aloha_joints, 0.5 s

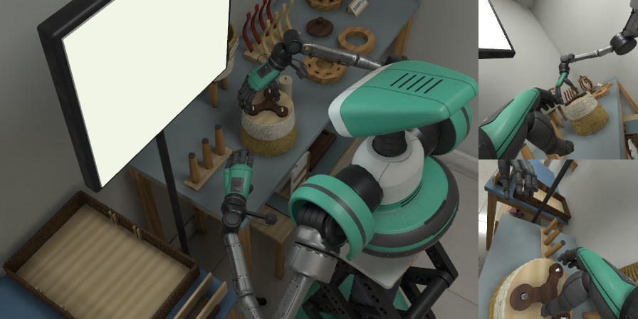R joints 61 40 -46 97 -101 76 155, 523 -102 168, 3 -1 -100, 38 92 0, 92, tips 15 -6 124, 21 100 125, 4 100 125, -12 100 122, -28 100 105. L joints -27 57 6 136 127 -21 -74, 371 113 168, 40 -65 -65, -41 50 -76, 78, tips 15 0 124, 21 -93 125, 4 -93 125, -12 -94 122, -28 -95 107. Torso joints 275. Base. Camera -351 831 1506, 45 -43 -78, -72 -69 -4
[-0.463, 1.000, 0.102, 2.375, 2.224, -0.372, -1.293, 0.81, 0.015, 0.000, 0.124, 0.021, -0.093, 0.125, 0.004, -0.093, 0.125, -0.012, -0.094, 0.122, -0.028, -0.095, 0.107, 1.058, 0.698, -0.806, 1.698, -1.761, 1.332, 2.711, 0.95, 0.015, -0.006, 0.124, 0.021, 0.100, 0.125, 0.004, 0.100, 0.125, -0.012, 0.100, 0.122, -0.028, 0.100, 0.105, 0.275, 0.000, 0.000, 0.000]

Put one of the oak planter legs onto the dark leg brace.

[0.161, 1.241, -0.682, 2.432, 2.258, 0.206, -1.272, 0.81, 0.015, 0.000, 0.125, 0.021, -0.093, 0.125, 0.004, -0.094, 0.125, -0.012, -0.094, 0.122, -0.028, -0.095, 0.107, 1.102, 0.695, -0.799, 1.712, -1.765, 1.368, 2.781, 0.96, 0.015, -0.006, 0.124, 0.021, 0.101, 0.126, 0.004, 0.100, 0.125, -0.012, 0.101, 0.122, -0.028, 0.100, 0.105, 0.275, 0.000, 0.000, 0.000]
